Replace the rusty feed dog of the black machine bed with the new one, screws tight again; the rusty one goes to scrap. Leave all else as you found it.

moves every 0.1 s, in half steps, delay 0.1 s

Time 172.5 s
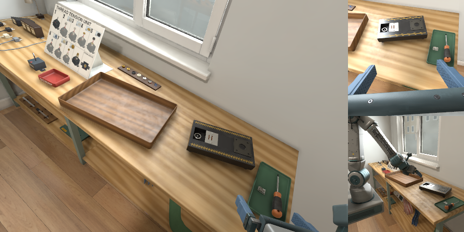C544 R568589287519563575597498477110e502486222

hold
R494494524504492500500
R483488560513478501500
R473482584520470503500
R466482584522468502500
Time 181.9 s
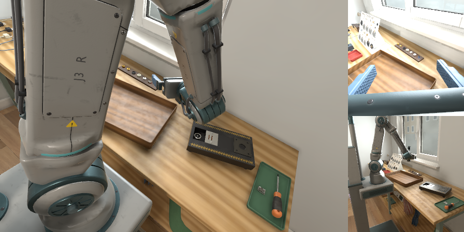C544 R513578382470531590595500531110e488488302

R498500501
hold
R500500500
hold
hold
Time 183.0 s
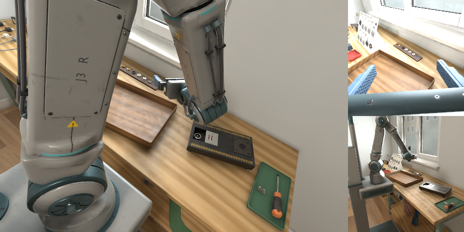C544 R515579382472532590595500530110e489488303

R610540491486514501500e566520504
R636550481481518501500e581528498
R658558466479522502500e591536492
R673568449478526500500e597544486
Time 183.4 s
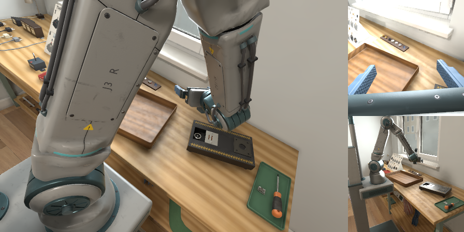C544 R537587380480541589598504521110e502493304

R686578432478530500500e602552475
R691582412478532500500e603560462
R690586393478536500500e598566449
R684588377478538500500e588570440
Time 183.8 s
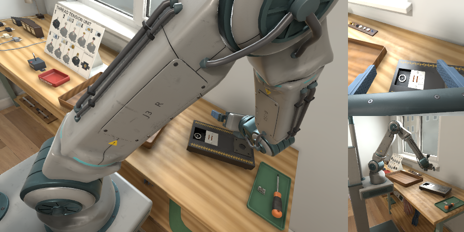C544 R570600370494553585600506504110e523503299

R670586365480538499500e578572435
R652582361481536497500e566572431
R628574362484536498500e551568433
R605566373488532496500e540562437
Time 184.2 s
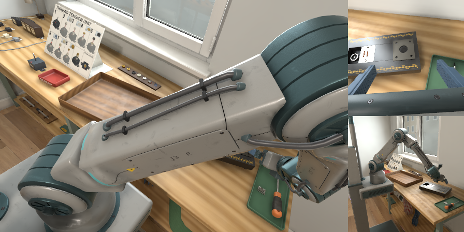C544 R607618344514564575597505478110e540519286

R582554391490528497500e528550446
R558540413493520498500e520540458
R537526440495514498500e511524472
R517512472e504512488
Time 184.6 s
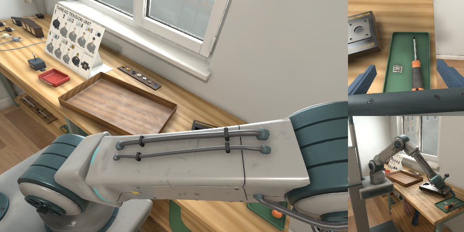C544 R628632318531570565590501456110e547530275

Re501502497
R500500500
hold
hold
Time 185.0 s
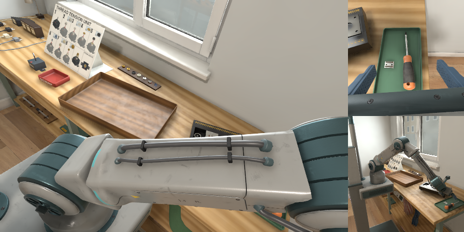C544 R631633314533570563589500454110e548531274

R510530520498500501460
R522560541498500501460
R529578551498500501460
R528574543500502500460
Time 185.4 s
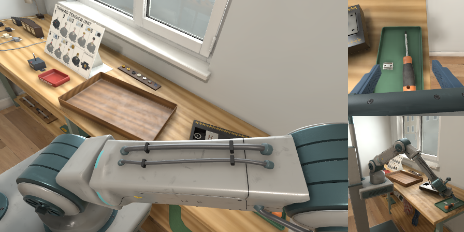C544 R632637316533571562589500454092e551536276

R518568534500502500467
R511564523
R507554512
R504544505
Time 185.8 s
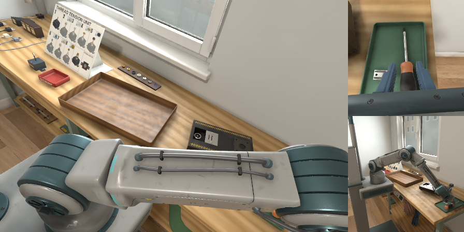C544 R637652325533571562588500453035e557549279

R501524502
hold
R500500500
hold
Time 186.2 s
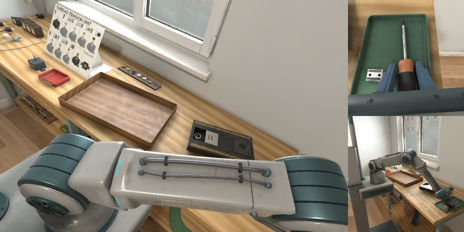C544 R638660326533571562588500453035e559554279

R500500500500500500465
hold
hold
hold
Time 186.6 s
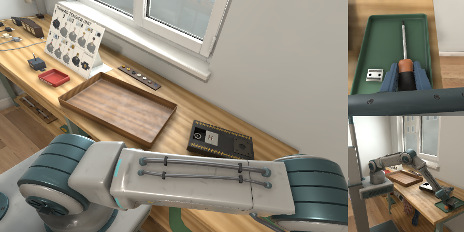C544 R638660326533571562588500453027e559554279

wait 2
R493460505493494498500
R487422510483488496500
R478408515476484494500
R473424519472480494500
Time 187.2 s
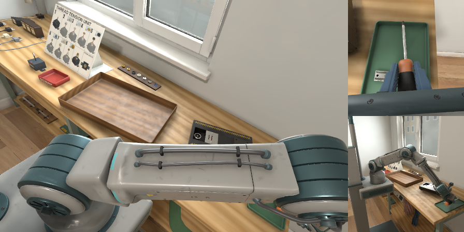C544 R636650327532575558591494458027e557546282

R473436519470478495500
R470442522469478493500
R466448524469478493500
R465454526469478493500
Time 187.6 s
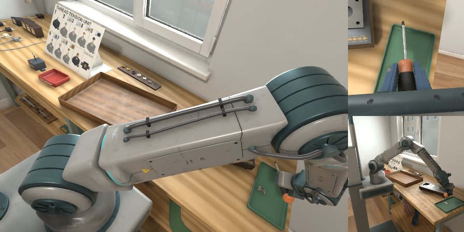C544 R630637331528584546595482474027e549530295

R463458527470478495500
R459462531470478495500
R457468532469478493500
R454472535469480493500
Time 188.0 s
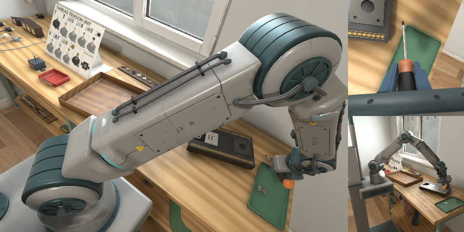C544 R623629336526591533597475492027e540520308

R453476538469480493500
R451476539467478493500
R451478539467478493500
R451478540470480495500
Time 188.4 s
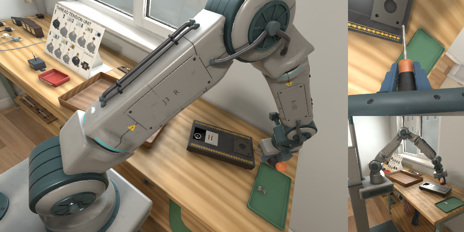C544 R612624345528595514594470515027e529514322

R451478540469480493500
R451478540469478493500
R450478541469478493500
R451476539469478493500
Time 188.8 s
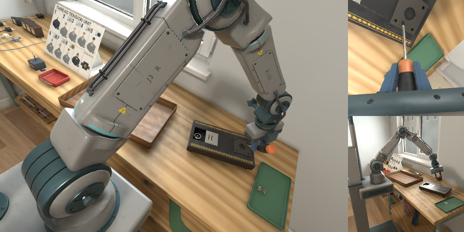C544 R601619353532595498589471536027e516511336

R451476539469480493500e436500551
R453476540469480493500
R453478540469478493500
R451480540470478495500
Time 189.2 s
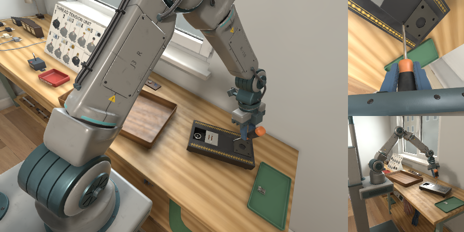C544 R591614361538591483580476554027e502511347

R453484540469480493500
R455488539469480493500
R455498539469478493500
R455506539469478493500
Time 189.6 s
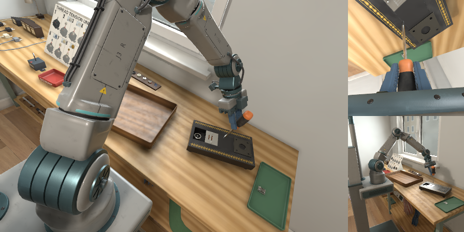C544 R583612368545585472571484568027e489513356

R458520536469480493500
R463528532472482494500
R478520520483488496500
hold
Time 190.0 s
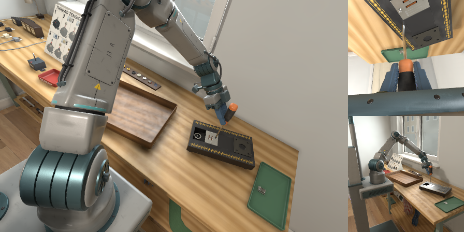C544 R573616376555574462559499581027e478520365

hold
hold
R497522499501502502500
R497538497
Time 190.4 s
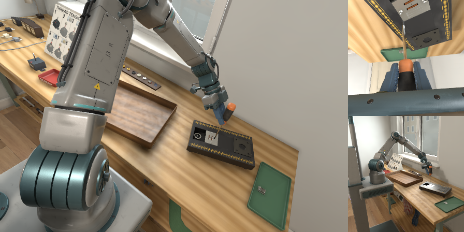C544 R573616377555574462558499581027e477522366

R499536496
R497522499503500501500
R497514499
R500510500500498500500
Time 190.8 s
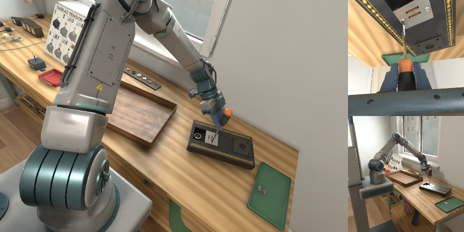C544 R572622376554575462559499581027e478525369

R501512502500484500500
R503512501501468502500
R502512499503460501500
R501512502501460502500
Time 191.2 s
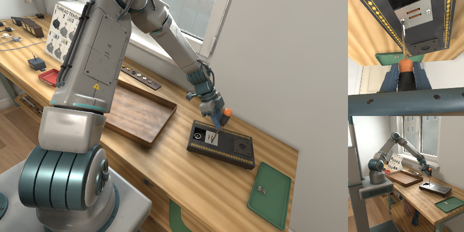C544 R572623376560574470547498588027e476524368

R501510502501460502500
R501510502500460504500
R501510502500458504500
R499510503500458504500
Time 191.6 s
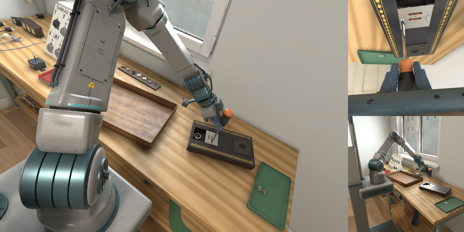C544 R572623376566574486524498597027e472520366

R499510503499460503500
R499510503499460503500
R499510503499460503500
R499510503500462504500
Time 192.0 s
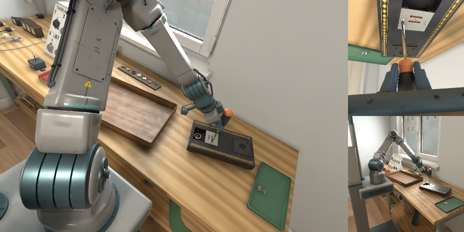C544 R573623377567574508491498600027e471519364

R498510501499474503500
hold
R498510501497498503500
hold
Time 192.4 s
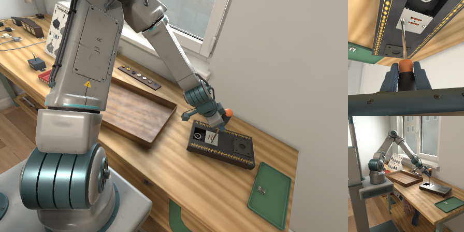C544 R573623377566573518477498597027e471518364

hold
R497504499500500500500
R498498501499500498500
R500490500
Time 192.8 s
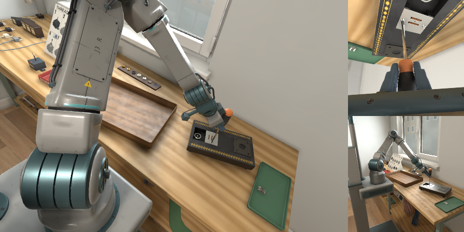C544 R572623377566573517477498597027e471518364

R502482499500504500500
R503478503502516499500
R503482512502530499500
R505488517500538500500
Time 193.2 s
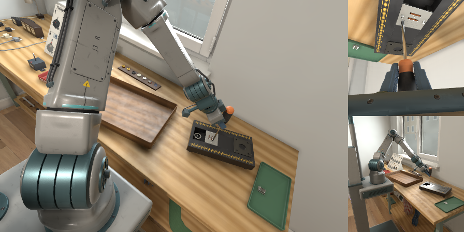C544 R573619377567573513484498599027e471516362

R506494521500540500500
R508496525500540500500e517512511
R507498529500540500500e520518514
R509500529500540500500e523524519
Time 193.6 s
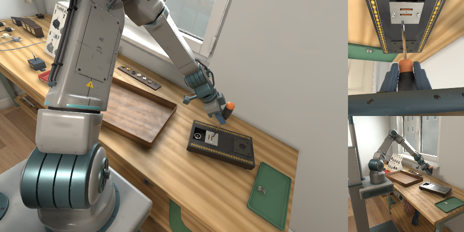C544 R574618381568573496509498600027e472517363

R507502529500540500500e520532524
R505502528500540500500e522536528
R504504526500540500500e522540528
R504508522499540498500e526544528
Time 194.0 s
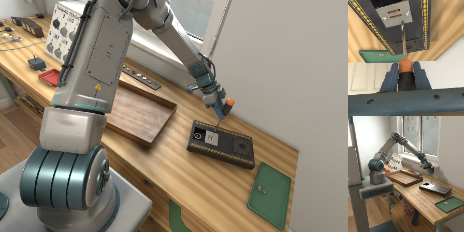C544 R575618388562574474541498591027e476523367

R502512516499536498500e525544527
R501510508500522500500e515530518
Re507512506
R499500498500502500500
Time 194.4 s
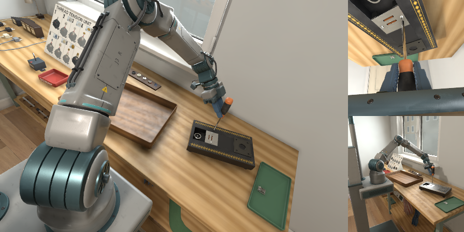C544 R575620391556573461559498581027e481531372

hold
hold
R501502502
R501504502
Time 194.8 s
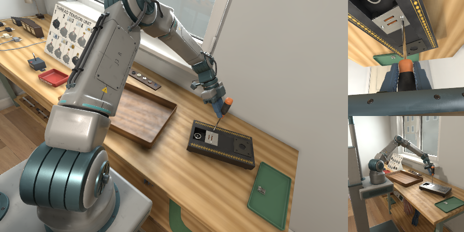C544 R575620391556573461559498580027e481531372

R500508500
R500512500
R500514500
R500512500501498502500
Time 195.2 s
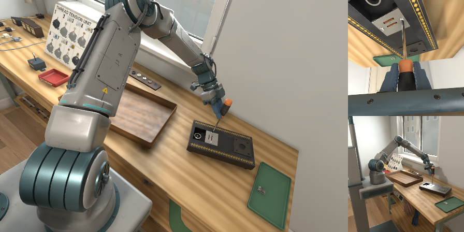C544 R575622391556573461559498580027e481532373

R502510499503484501500
R503512501503468501500
R501512502502460499500
R501510502501460502500
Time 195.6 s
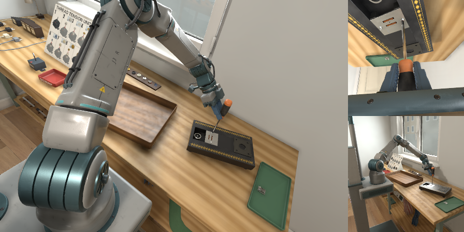C544 R576623391561573469547498588027e479530372

R501510502501460502500
R501510502501458504500
R499508503501458502500
R499510503499460503500
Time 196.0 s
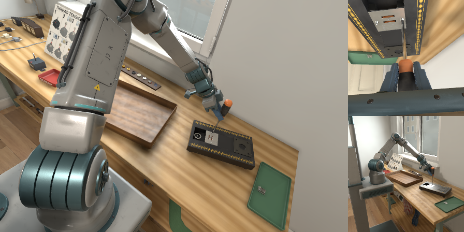C544 R576623391568573488520497598027e475525369

R499508503499460503500
R501508502500460504500
R501508502500458504500
R499508503499462503500
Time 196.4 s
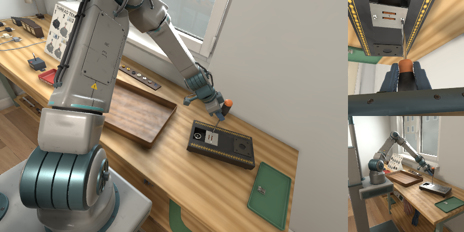C544 R576623391568573508492497600027e474522366

R498508501498476501500
R498508501498490501500
hold
hold
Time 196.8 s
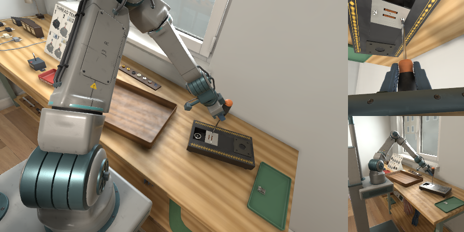C544 R576623391567572517477498597026e475520365

R500504500500500500500
R499498498499500498500
R499490498
R501480497503502501500
R511474485509510507500
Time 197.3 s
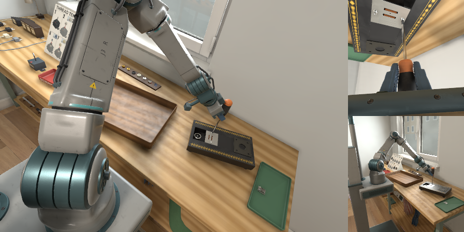C544 R576622391567572517477498597026e474520365

R523472472518520512500
R533474463521526515500
R533478463522528517500
R533486463522526517500
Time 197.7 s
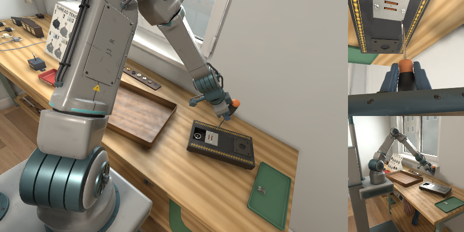C544 R579617387565574517487489598026e483512356

R534492461524526517500
R535500458524528517500
R536502460522528517500
R536508460522526517500
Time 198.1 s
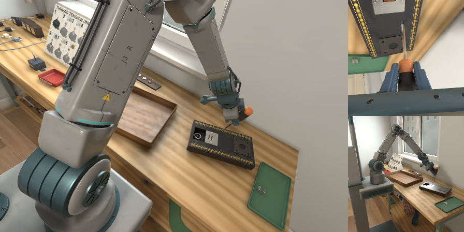C544 R587615379558580517511471595026e497506343

R536510460522526517500
R535514458522526517500
R537514458522526517500
R537514458524526517500
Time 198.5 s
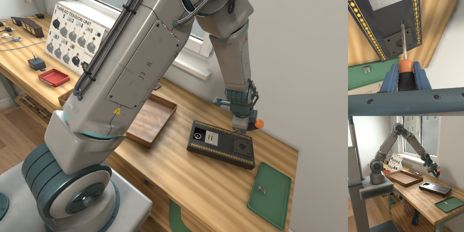C544 R595617370551584519533460585026e511505330

R537514458524528517500
R536514460522528517500
R536514460522526517500
R538514459524526517500
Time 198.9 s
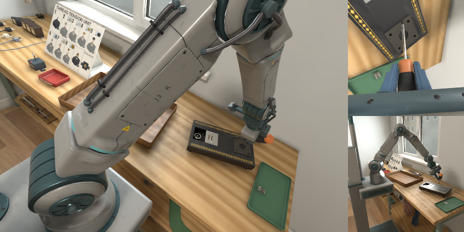C544 R602620362545586523554453570026e523507317

R537514458524526517500e552524424
R538514459522526517500e546528426
R538514459522528517500e542530432
R538516459522528517500
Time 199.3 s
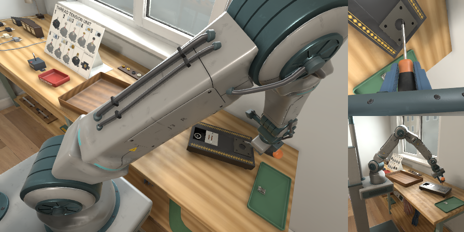C544 R610623353539587529572451550026e533512302

R538514459524526517500
R537516462523526515500
R537516462523528515500
R534520465522528517500
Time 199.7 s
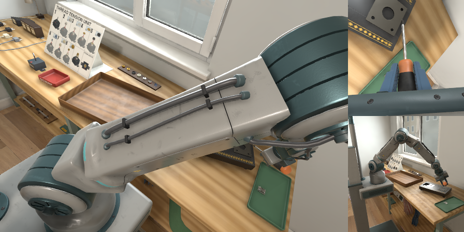C544 R618626345535586536585455527026e540518289

R534522465522526517500
R532526466522526517500
R531528469521528515500
R528532472523528515500
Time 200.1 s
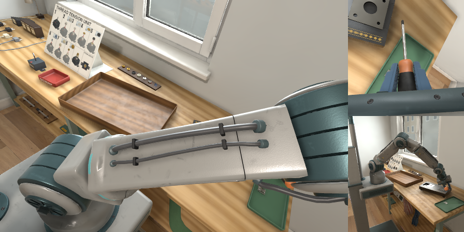C544 R626631338532585543593464503026e546527279

R526536473524526517500
R524542473522526517500
R524544478522526517500
R522550479521528515500
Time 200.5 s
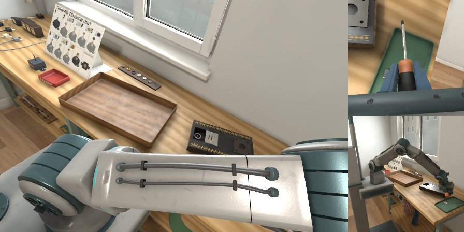C544 R631638332531581550595477479026e551537271

R522552479521528515500
R520558479521526515500
R518562485521524515500
R512560487514516509500
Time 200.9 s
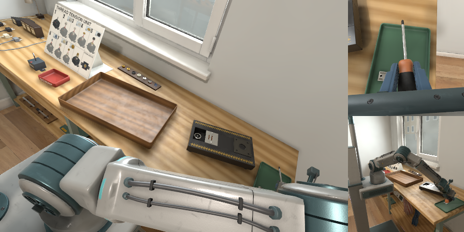C544 R636649328531577556591493459026e555550266

R506550493506508504500
R500528500
R498510501
hold
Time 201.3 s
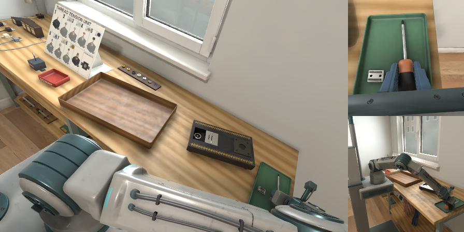C544 R638659326532574559588500452026e557560263

hold
R500500500500500500510
hold
hold
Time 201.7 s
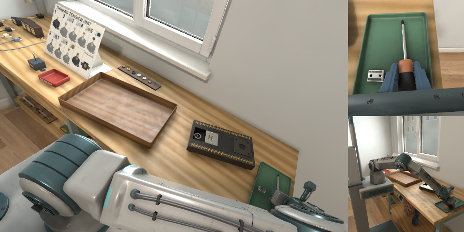C544 R638659326532574559588500452026e557560263

hold
R500498500
R500484500e495492493
R497466503
R482438514491500504500
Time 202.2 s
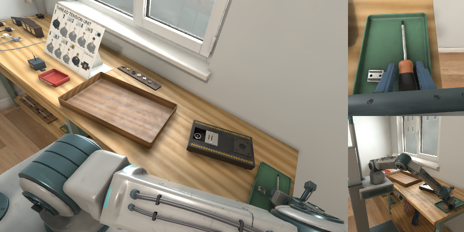C544 R638658326532574559588500452036e557560263

R465418526482500509500
R446418543475500514500
R432436552474500515500
R422460563474500515500
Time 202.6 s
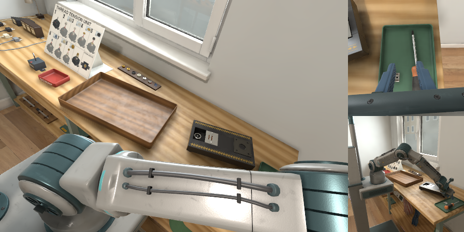C544 R631644331528581551588500452036e553540273

R413480568475500514500
R407494571475500514500
R407500571477500513500e461456610
R408504572477500513500e460468606
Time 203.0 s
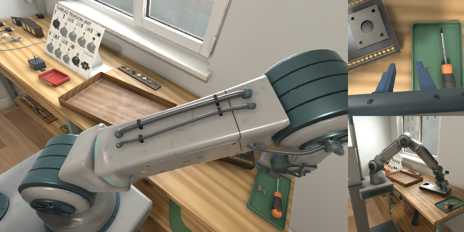C544 R614639344520591536588500452036e545524297

R410506572477500513500
R410506572477498513500
R410504572477498513500
R411510569477500511500
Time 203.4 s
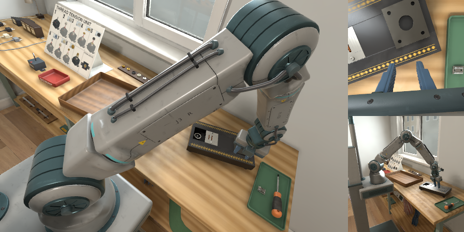C544 R595640359511597521588500452036e536518318

R413516568477500511500
R421528561479500512500e467520580
R435534549483500511500e480528564
R463526527490500506500e489522539
